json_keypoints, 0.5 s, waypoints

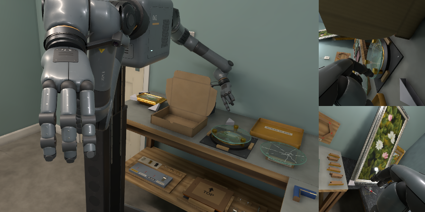R 270 -648 434, 14 -17 -98, 61 -77 21, 96, tips 17 -13 122, 29 106 123, 6 107 125, -18 107 121. L 395 531 115, 62 -5 -79, -1 100 -7, 65, tips 17 9 123, 29 -102 125, 6 -44 75, -13 -40 67. Base. Camera 493 -916 622, -33 87 -36, 92 38 7
{"right": {"points": [253.6, -628.0, 551.6, 234.6, -603.6, 422.0, 305.0, -692.3, 446.8], "thumb": [16.9, -12.7, 121.9], "index": [29.1, 106.0, 123.5], "middle": [5.6, 107.0, 124.6], "ring": [-18.0, 106.8, 121.1]}, "left": {"points": [320.5, 537.2, 209.2, 394.3, 573.8, 112.0, 394.9, 488.7, 117.8], "thumb": [16.8, 9.2, 122.9], "index": [28.6, -101.7, 124.8], "middle": [5.6, -43.8, 74.8], "ring": [-13.1, -40.3, 66.6]}, "base": [0.0, 0.0, 0.000]}

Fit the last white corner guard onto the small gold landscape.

{"right": {"points": [254.7, -628.3, 551.0, 235.6, -603.8, 421.4, 306.0, -692.6, 446.2], "thumb": [16.8, -12.7, 121.9]}, "left": {"points": [353.2, 532.8, 159.4, 401.5, 570.5, 47.7, 402.5, 485.3, 52.0], "thumb": [17.1, 10.0, 122.6], "index": [28.9, -101.0, 124.5], "middle": [5.6, -43.8, 74.1], "ring": [-13.1, -40.3, 66.7]}}
